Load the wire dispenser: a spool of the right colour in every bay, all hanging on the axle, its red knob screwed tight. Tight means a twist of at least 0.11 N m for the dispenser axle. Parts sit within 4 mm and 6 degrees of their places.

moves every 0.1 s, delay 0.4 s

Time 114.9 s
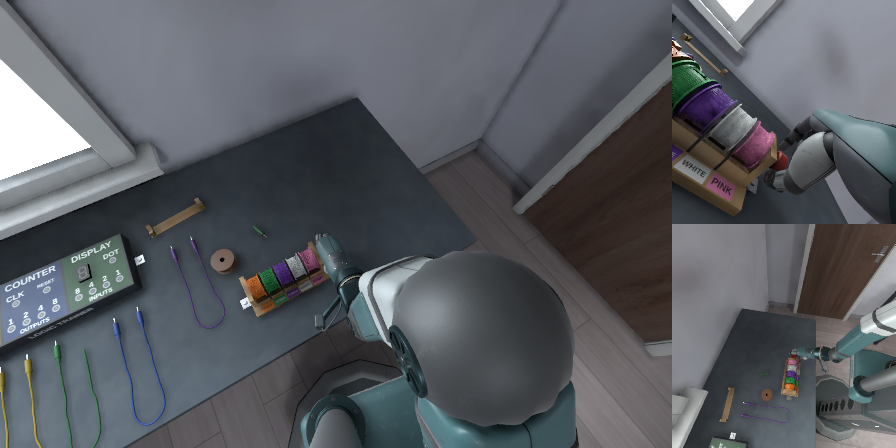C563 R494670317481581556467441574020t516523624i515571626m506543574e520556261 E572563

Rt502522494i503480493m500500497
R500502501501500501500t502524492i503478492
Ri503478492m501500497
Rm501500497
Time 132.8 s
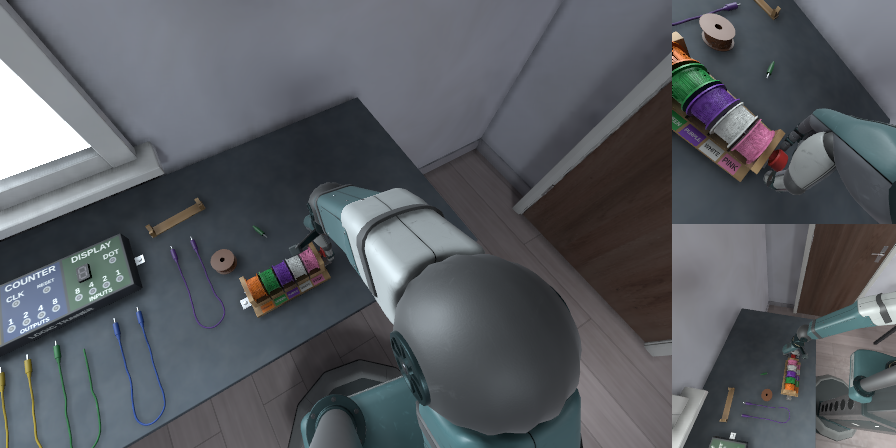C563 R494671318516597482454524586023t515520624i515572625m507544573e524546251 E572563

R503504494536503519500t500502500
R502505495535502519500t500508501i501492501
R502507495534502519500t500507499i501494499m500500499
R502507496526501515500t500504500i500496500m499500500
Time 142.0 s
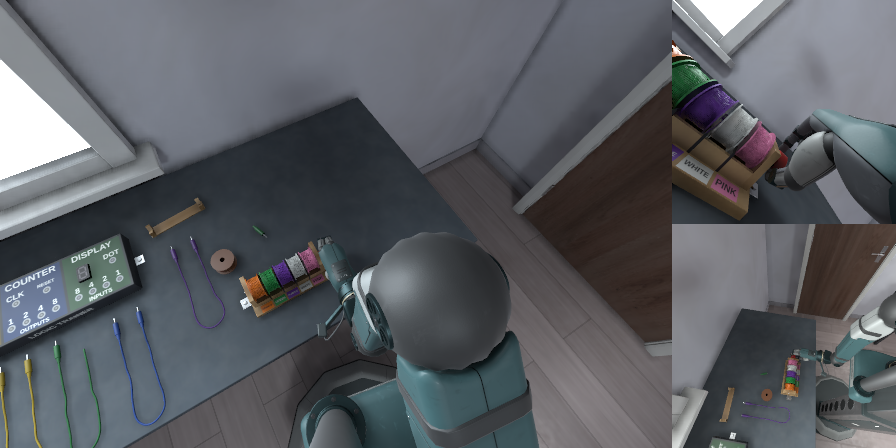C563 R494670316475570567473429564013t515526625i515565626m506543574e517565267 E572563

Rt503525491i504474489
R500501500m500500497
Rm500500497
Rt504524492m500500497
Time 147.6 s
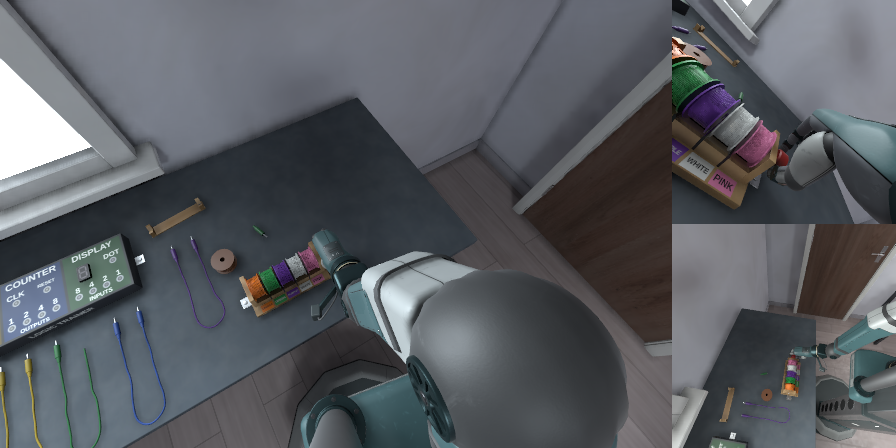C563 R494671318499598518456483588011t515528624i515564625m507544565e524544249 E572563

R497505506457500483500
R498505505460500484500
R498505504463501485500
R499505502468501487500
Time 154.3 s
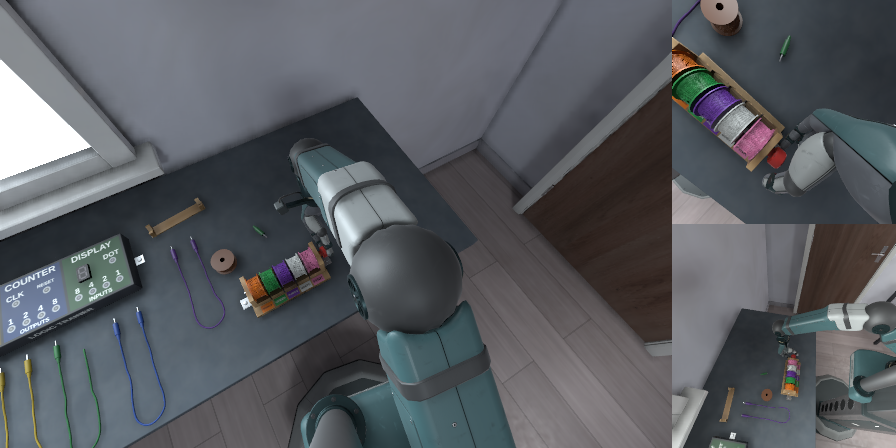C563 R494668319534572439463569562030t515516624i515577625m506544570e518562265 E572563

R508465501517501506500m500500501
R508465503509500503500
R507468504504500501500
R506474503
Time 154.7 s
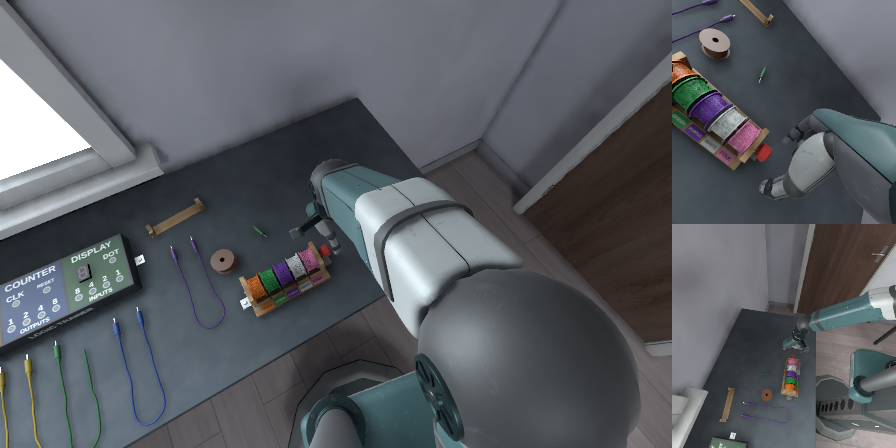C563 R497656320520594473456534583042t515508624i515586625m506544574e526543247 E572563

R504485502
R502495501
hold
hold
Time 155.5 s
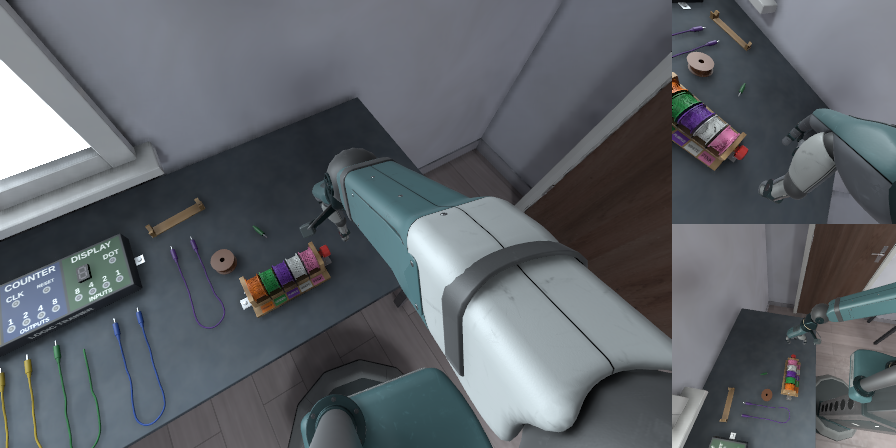C563 R500642321518597481455525586043t515507624i515586625m506544574e531537237 E572563

hold
hold
hold
hold
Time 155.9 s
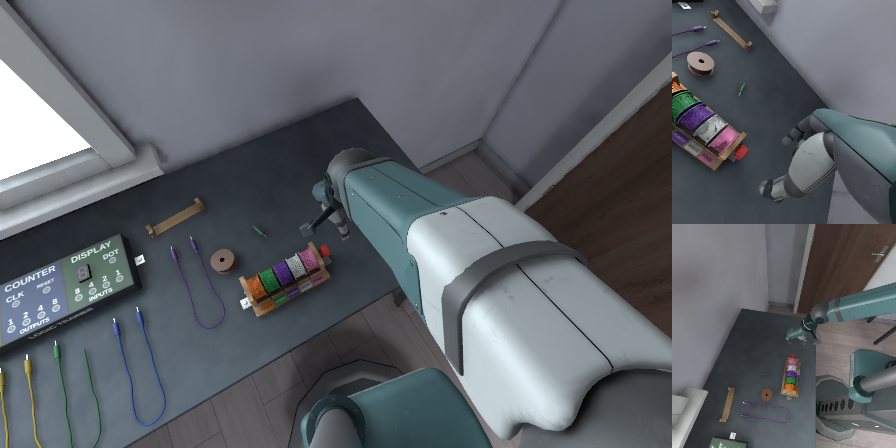C563 R500642321518597481455525586043t515507624i515586625m506544574e531537238 E572563

hold
hold
hold
hold
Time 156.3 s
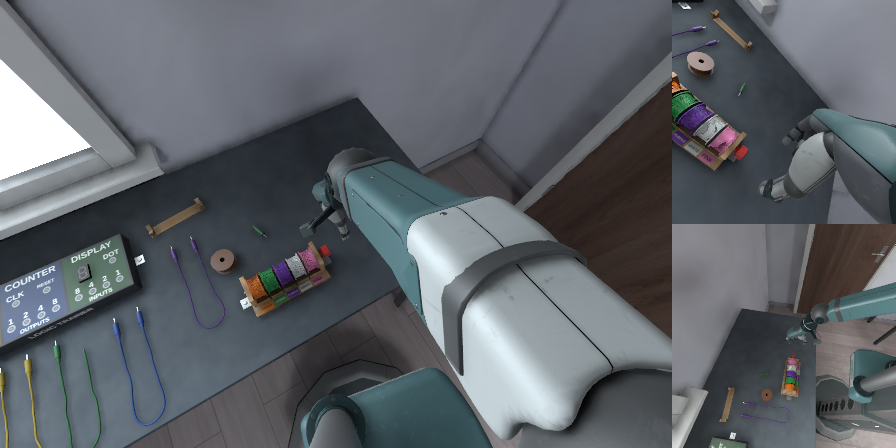C563 R500642321518597481455525586043t515507624i515586625m506544574e531537238 E572563

done
